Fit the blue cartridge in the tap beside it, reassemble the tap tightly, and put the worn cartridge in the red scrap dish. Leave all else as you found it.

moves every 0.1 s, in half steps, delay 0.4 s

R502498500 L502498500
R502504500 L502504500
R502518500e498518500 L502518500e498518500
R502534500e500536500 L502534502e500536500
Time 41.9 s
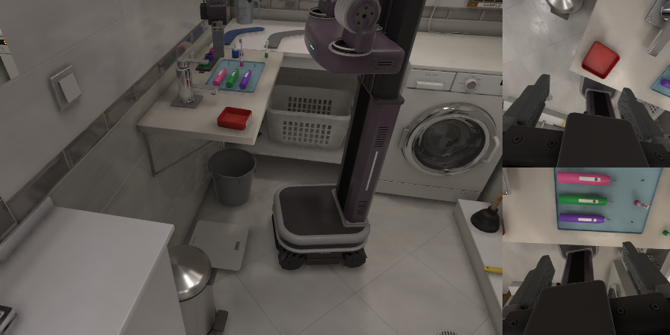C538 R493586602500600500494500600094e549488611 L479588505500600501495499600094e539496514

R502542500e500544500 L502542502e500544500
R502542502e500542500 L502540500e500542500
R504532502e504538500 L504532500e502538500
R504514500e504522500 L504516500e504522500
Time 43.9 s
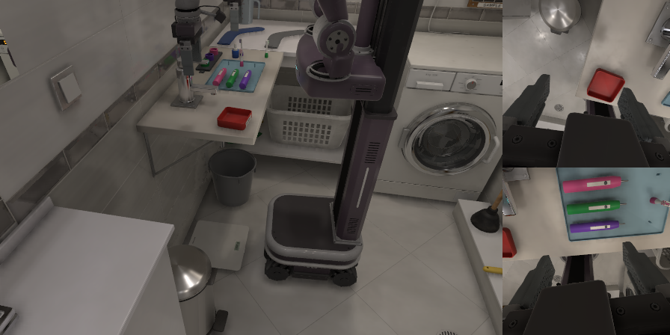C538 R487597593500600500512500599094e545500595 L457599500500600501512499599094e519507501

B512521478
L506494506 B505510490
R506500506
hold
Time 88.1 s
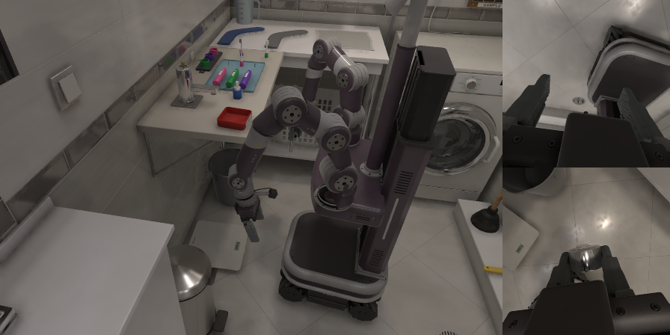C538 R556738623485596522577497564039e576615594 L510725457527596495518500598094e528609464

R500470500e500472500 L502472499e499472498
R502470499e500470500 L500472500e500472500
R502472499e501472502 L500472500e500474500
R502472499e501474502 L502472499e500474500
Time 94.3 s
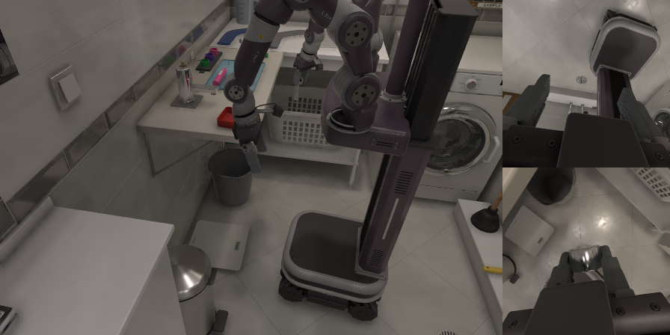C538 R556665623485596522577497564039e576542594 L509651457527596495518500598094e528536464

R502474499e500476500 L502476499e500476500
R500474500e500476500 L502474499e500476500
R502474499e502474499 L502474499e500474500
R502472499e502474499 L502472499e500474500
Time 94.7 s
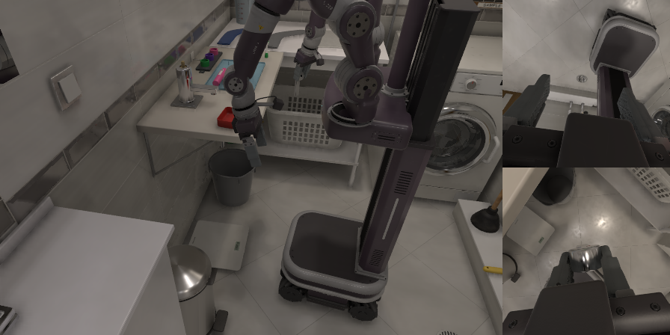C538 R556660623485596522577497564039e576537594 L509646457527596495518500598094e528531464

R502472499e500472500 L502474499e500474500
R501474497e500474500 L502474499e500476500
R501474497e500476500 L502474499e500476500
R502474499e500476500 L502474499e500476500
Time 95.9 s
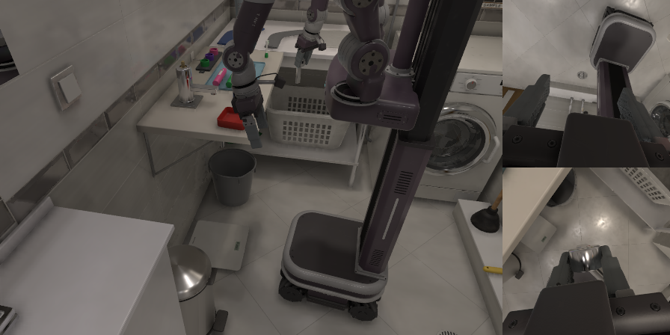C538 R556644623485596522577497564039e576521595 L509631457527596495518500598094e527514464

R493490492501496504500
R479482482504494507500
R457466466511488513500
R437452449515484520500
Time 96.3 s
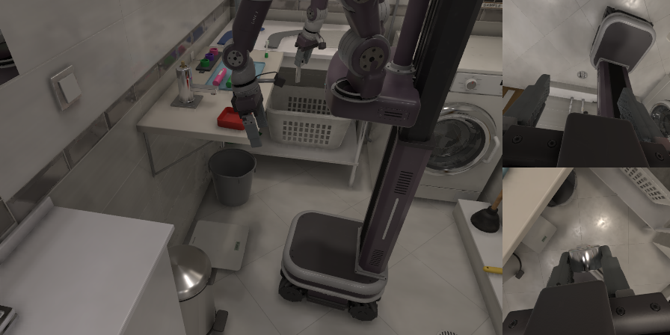C538 R556644623485596522577497564039e576521595 L509630457527596495518500598094e527514464

R422442437518480528500
R413434428519476532500e495468434 Le502500499
R410432425521474531500e487468443 Le504500499
R408432425521474531500e488474445 Le504500499
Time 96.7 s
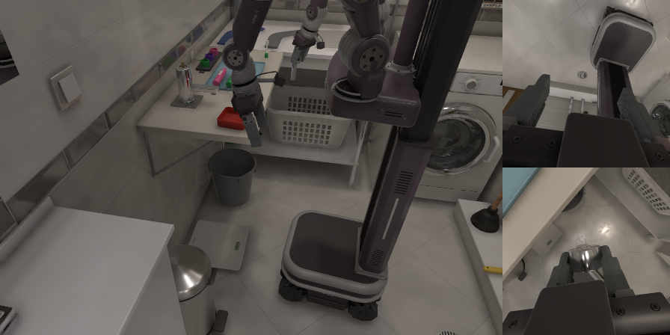C538 R549639618477594527573499569039e575518590 L509630457527596495518500598094e527514464

R408436421521472533500
R412444411521472533500
R421460400517470532500
R427476387511466534500
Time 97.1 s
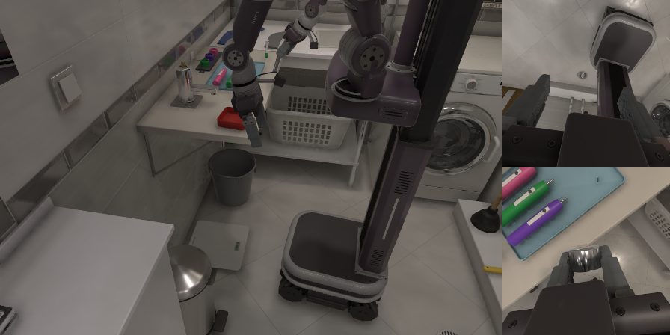C538 R531625603453581535560501580039e574511576 L509630457527596495518500598094e527514464

R437494380509466535500
R445506377509466533500
R452512379508466531500
R457516388508468529500
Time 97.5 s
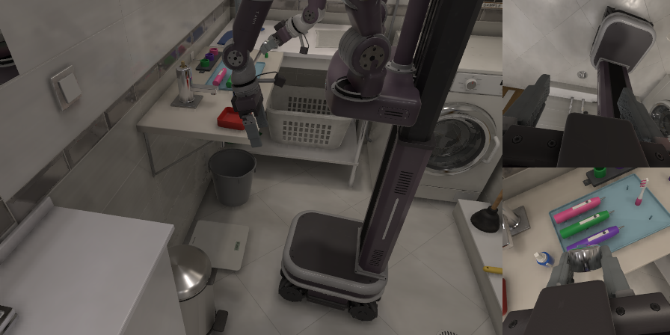C538 R511615581427560531540501592039e569512562 L509630457527596495518500598094e527514464

R468528409505476528500
R481544435505484528500
R494566464506494532500
R504584486505504534500
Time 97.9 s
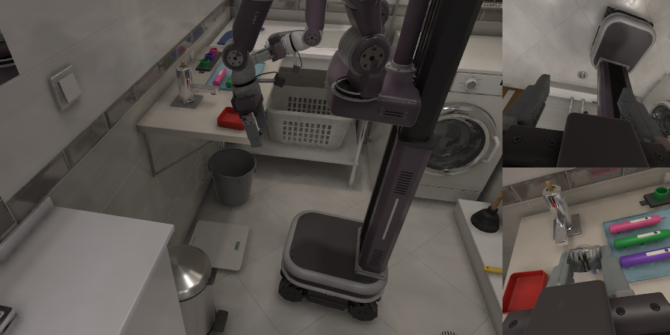C538 R500617556410540516517500598039e559525548 L509630457527596495518500598094e527514464

R512594498502508533500
R516590503504508530500
R516572505503506522500
R512552504502504512500
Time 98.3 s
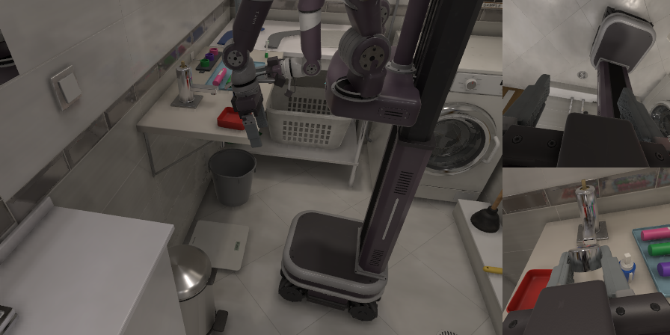C538 R497630546402517513513499599039e550552537 L509630457527596495518500598094e527514464

R508534504
R505522503
R503516501500500500500
R500514500
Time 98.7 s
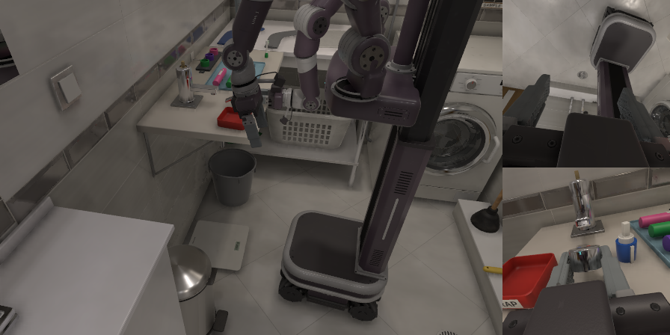C538 R499646547402500518518500598039e549578532 L509630457527596495518500598094e527514464

R501516502
R501514502
hold
hold
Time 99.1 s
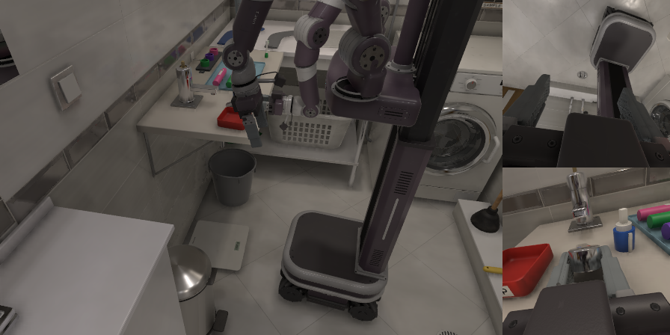C538 R500650547402499518518500598039e549583532 L509630457527596495518500598094e527514464

hold
R503502501499500498509
R503504501499500498510
R503502501499500498504
R503502501
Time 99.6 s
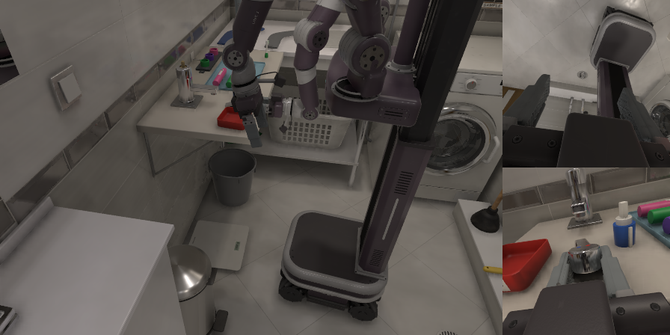C538 R500652547402499518518500598039e549584532 L509630457527596495518500598094e527514464

hold
R501500502498500501511
hold
hold
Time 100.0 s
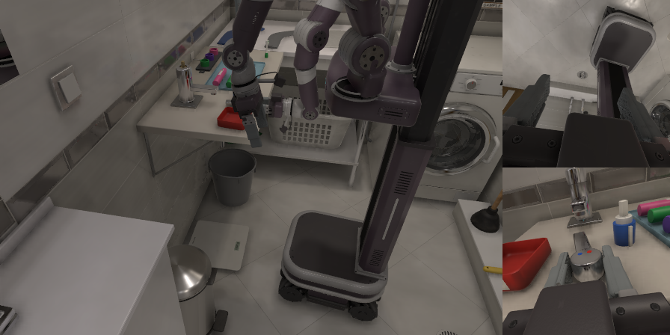C538 R500652547402500518518499598043e549584532 L509630457527596495518500598094e527514464

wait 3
R503498501
R503488501
R503472501
R503454501
R499442498499498498500 L503498503500500500476
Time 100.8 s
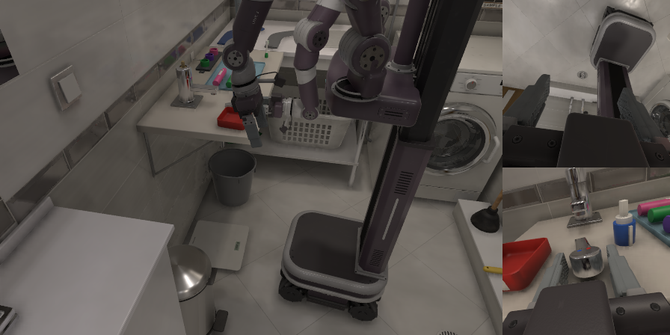C538 R500652547402500518518500598054e549584532 L509630457527596495518500598094e527514464

R490438489499486485500 L501496516501500504500
R483440480498472469500 L497492535500500506500
R492446484496466457500 L494484565502500512500
R506452494498466450500 L491478594503500516500
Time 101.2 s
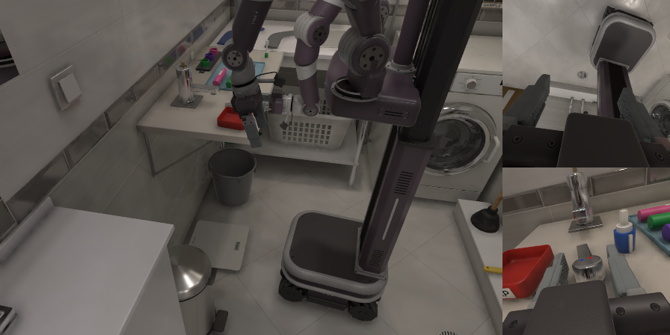C538 R500647547402500518518500598054e549579532 L509630457528596495518500598094e527514464

R518456522500476449500 L487474614504500520500
R521460552503492453500 L485474625506502523500
R523464581503510453500 L484472630508502523500
R527470601502522449500 L484470630508500523500
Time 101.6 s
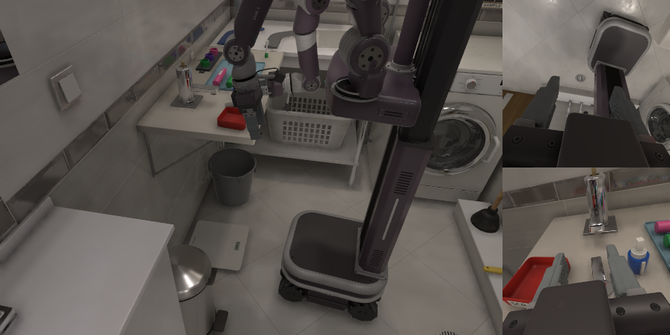C538 R497635543402521501501500600054e548554540 L508629464523597496518500598070e529512468

R548478606499530441500 L482470630508500523500
R571484607497534434500 L483470632508500523500
R587490604494532432500 L485470632508500523500
R591494603496528436500 L483470628508500523500
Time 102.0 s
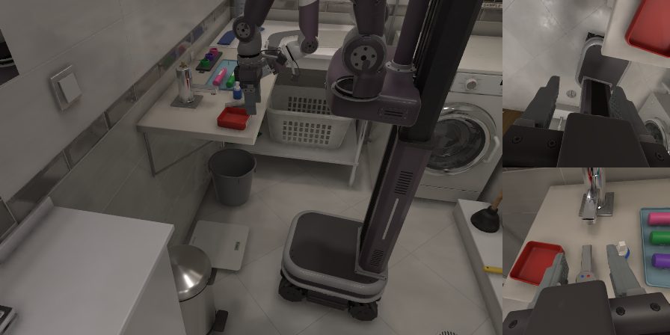C538 R501626556418558497497501600054e559521559 L504623493506600498519501598070e539508483

R576496589496518449500e536490526 L486476604508502518500e508502525
R557494576494506458500e523502526 L490482579507502515500e506504532
R552494575494500464500 L492484566504500513500
R554498579494498464500 L493486555504500511500
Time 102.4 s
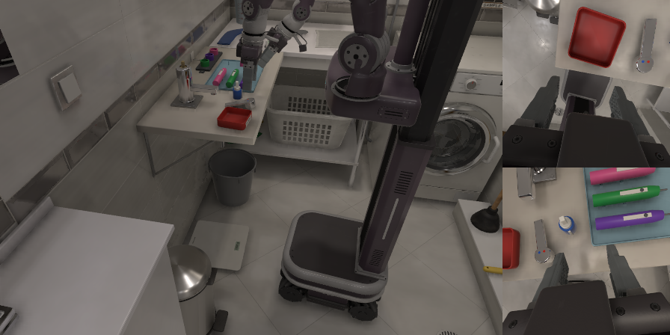C538 R514623575449585508517500599054e569509566 L501618517491600500519501598070e543508491

R551500578491494465500 L494490540503500508500
R542500562491494472500 L497494522
R528502539494496481500
R515500518
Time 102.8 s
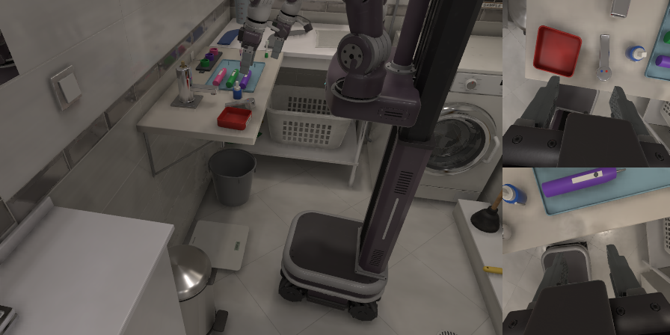C538 R527622592479598507523498597054e574508572 L498613536479598503519501598070e545509498

hold
hold
hold
hold
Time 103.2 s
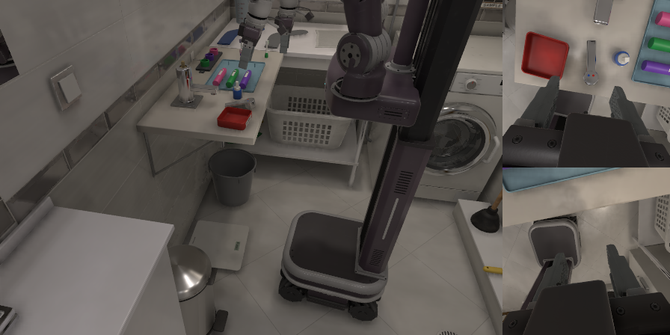C538 R536623606499600499518501598054e571510581 L497612542476597504519501598070e545510501

B507500500
B520500500
B534501500
B545501500
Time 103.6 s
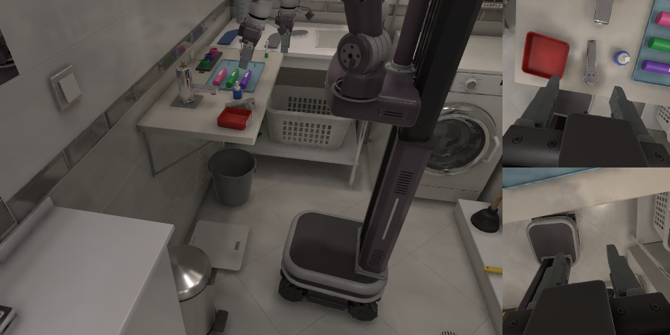C538 R536623606500600500518500598054e571510581 L497612542476597504519500598070e545510501

B553501499
B556500499
B555501500
B548501500
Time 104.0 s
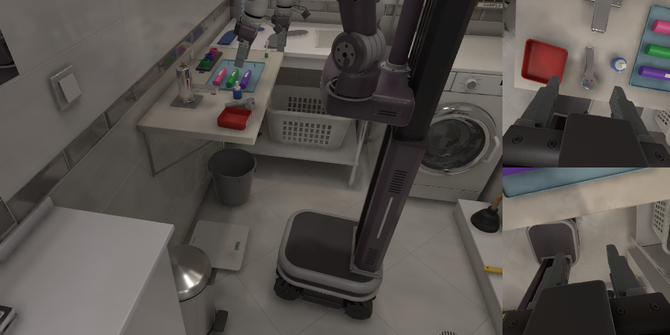C538 R530622608499600500519500598054e564510583 L491612544475597505519500598070e538510503

B537501500
B525500500
hold
hold
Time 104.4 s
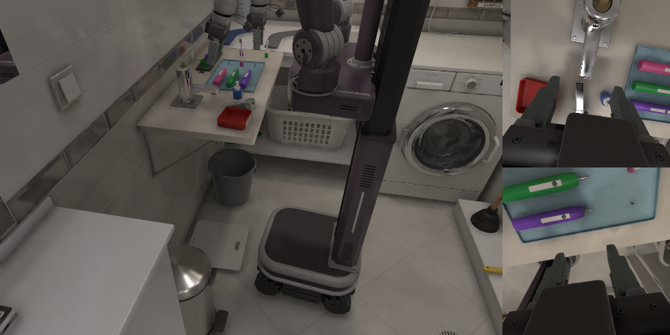C538 R506623615500600500519500598054e541510589 L467613551476597504519500598070e515510509

hold
hold
hold
hold
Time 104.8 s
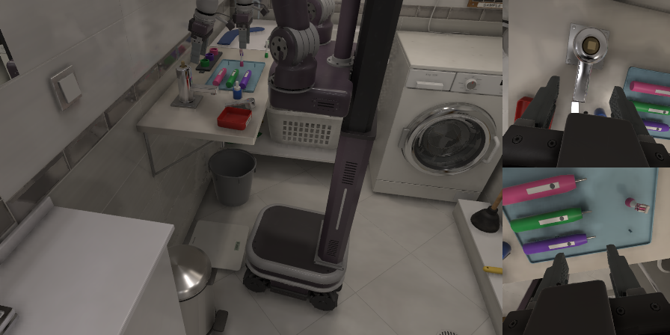C538 R495623618500600500519500598054e531509592 L456613554476597504519500598070e505509512

hold
hold
hold
L493494498
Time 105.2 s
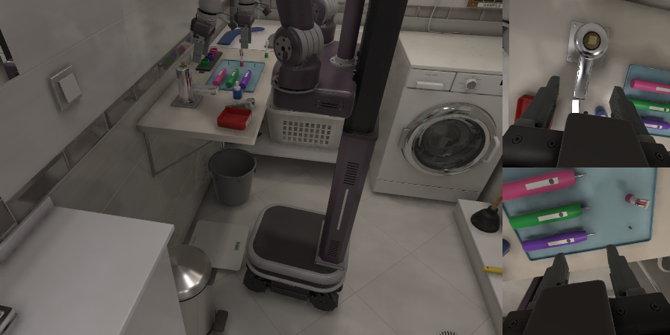C538 R496623617500600500519500598054e530510592 L456612553476597504519500598070e504510512

L479492501499500496500
L461494504496500482500
L448498507494498470500
L448506507494500468500
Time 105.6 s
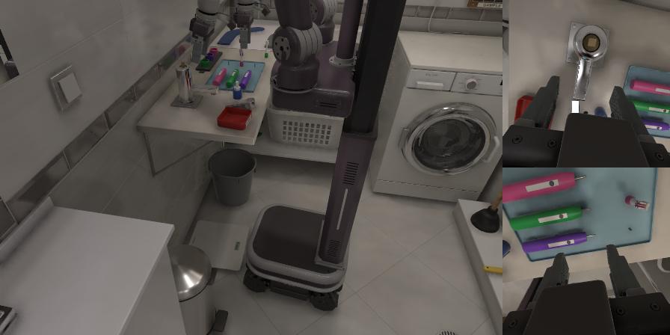C538 R496623617500600500519500598054e530510592 L457612553476597504519500598070e504510512

L455516504496500474500
L473536501497500486500
L487552500
L497558499
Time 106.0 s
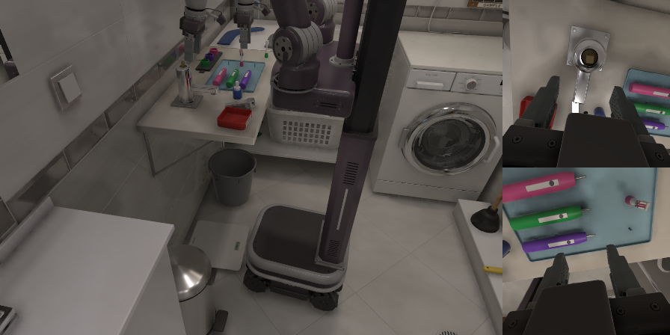C538 R496623617500600500519500598054e530510592 L449611555488599502519501598070e496514515

L499556498
L501544497
L501530497
L501512497
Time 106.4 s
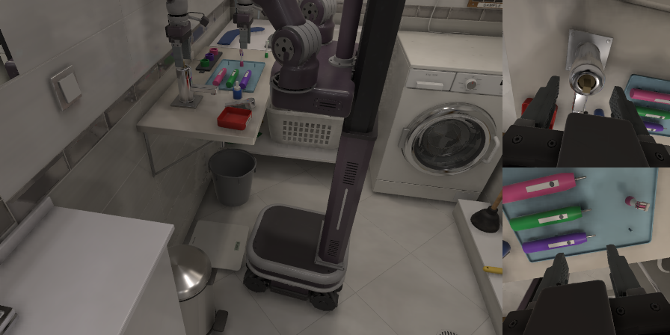C538 R496623618500600500519500598054e530510592 L442619556501600499519501598070e486523519

hold
hold
L502498499500500500460
L502498499500500500460
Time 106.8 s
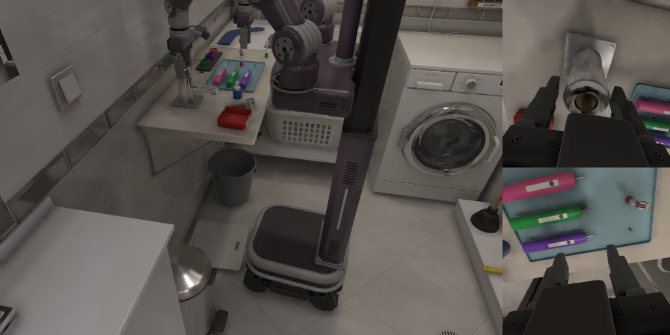C538 R496623618500600500519500598054e530510592 L442629556500600499519501598070e483528521

L501498497500500500460
L501498497500500500490
L501498497500500500490
L501498497500500500490
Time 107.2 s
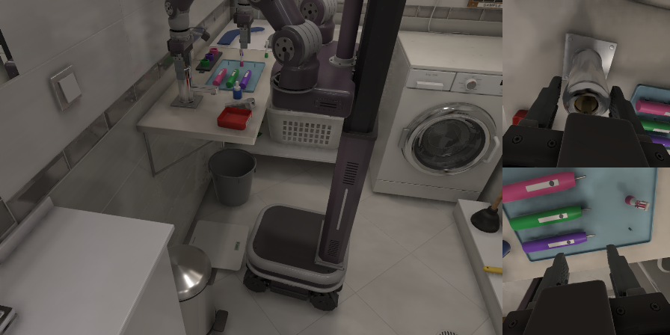C538 R496623617500600500519500598054e530510592 L442629556500600499519501598055e483528521

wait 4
L501494497
L503488497
R501498497 L503478497
L503466497
L503462497
L501456497
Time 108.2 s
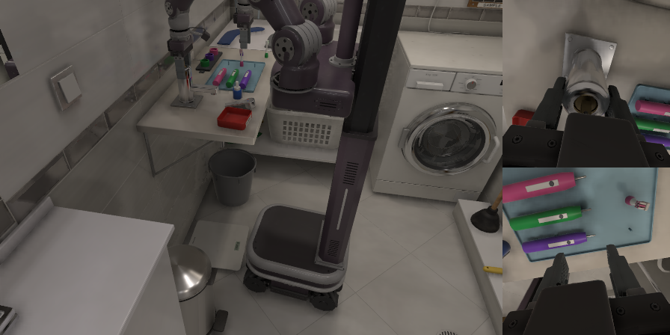C538 R496623618500600500519500598054e530510592 L442629556500600499519501598055e483528521

L499444498
L500436494
L493452479
L485476461
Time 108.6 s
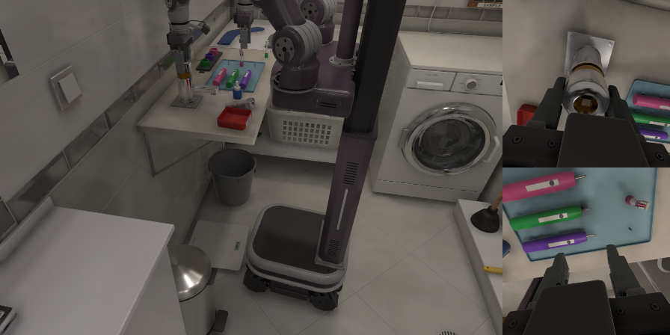C538 R496623617500600500519500598054e530510592 L442622556500600499519501598055e485525520

L470492436
L460504418
L463526420
L468548430
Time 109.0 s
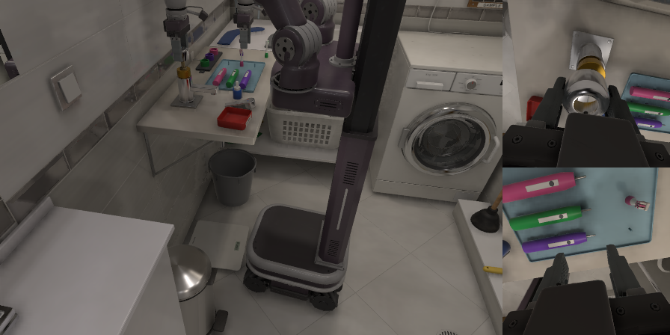C538 R496623618500600500519500598054e530510592 L441612553500600500520500598055e488520517

L476574447
L483596461
L487608473501500502500
L491610480
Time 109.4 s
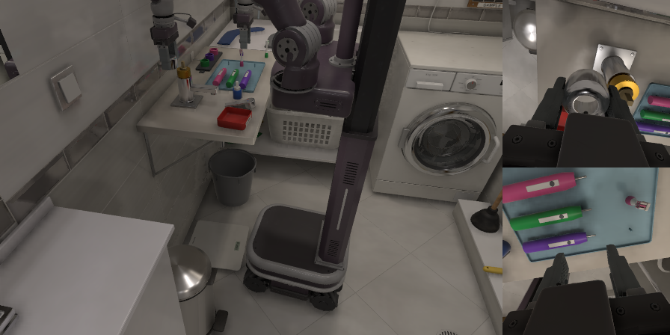C538 R496623617500600500519500598054e530510592 L433615538501600500519500598055e484519509

L496600487
L497588492
L501564497
L502540499
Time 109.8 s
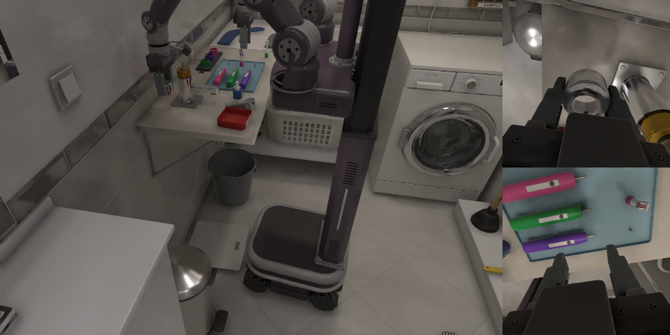C538 R496623617500600500519500598054e530510592 L428639530501600500519500598055e473532508

L502524499
L502516499
L502508499
hold
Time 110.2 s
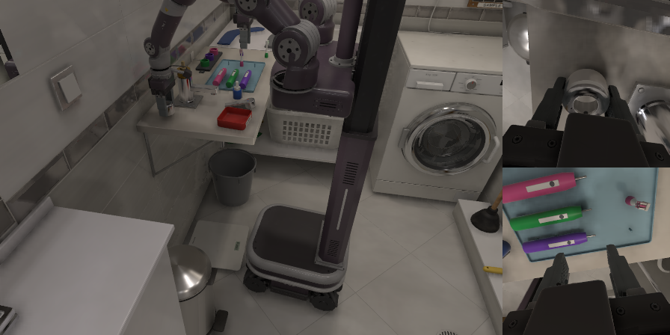C538 R496623617500600500519500598054e530510592 L428652529500600500519500598055e469541510

hold
L502500499500500500510
L502498499500500500516
hold
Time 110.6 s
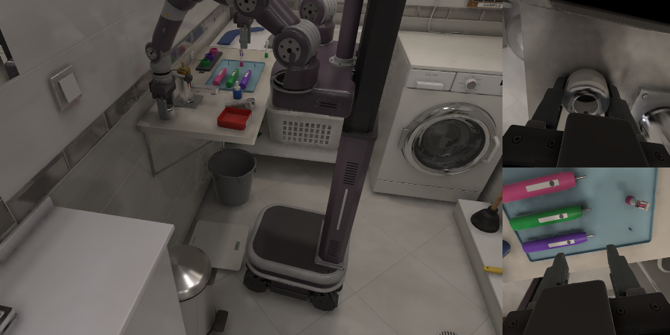C538 R496623617500600500519500598054e530510592 L428655529500600500519500598055e468544510

L502494499
L504484499
L504468499
L502438499
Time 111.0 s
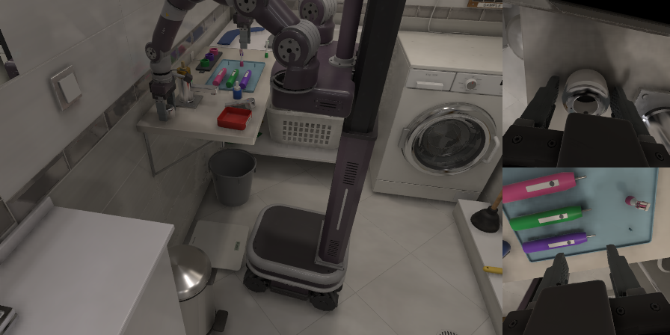C538 R496623617500600500519500598054e530510592 L428655529500600499519501598071e468544510

L503414501500506500500
L504400507500532500500
L509400514499560498494
L512404517499578498500
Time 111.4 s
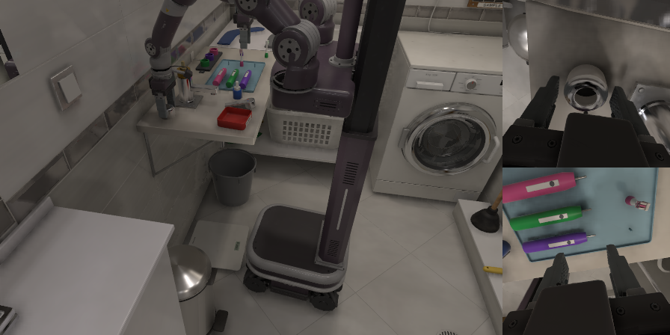C538 R496623617500600500519500598054e530510592 L428648529500600500519500598071e470538509

L511408522499584498500
L516418528499584498500
L521434539500584500500
L528450554500586500500
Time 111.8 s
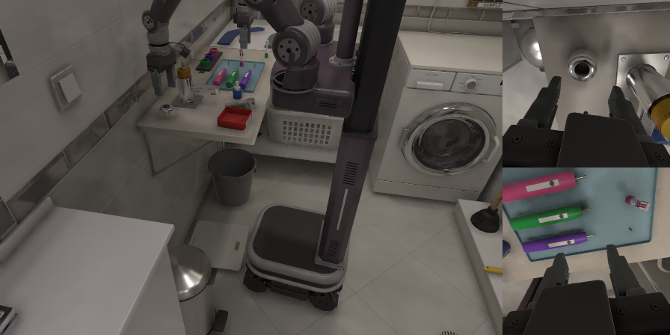C538 R496623617500600500519500598054e530510592 L429630531500600500548500588065e476528508

L535466566500584500500
L537486574500580500500
L536502570500572500500
L525522551500548500500
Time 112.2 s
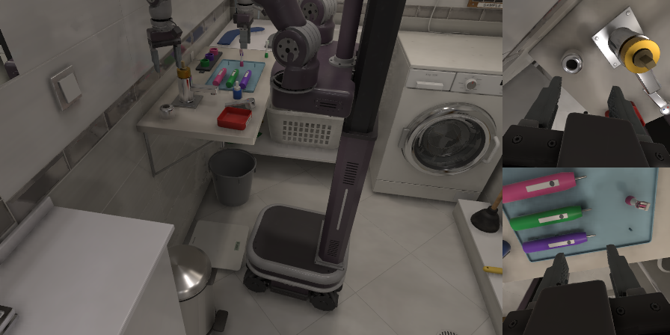C538 R496623617500600500519500598054e530510592 L434613540500600500593500536065e484519509

L516542528499526498500
L508558510
L503564501502502499500
L501552497
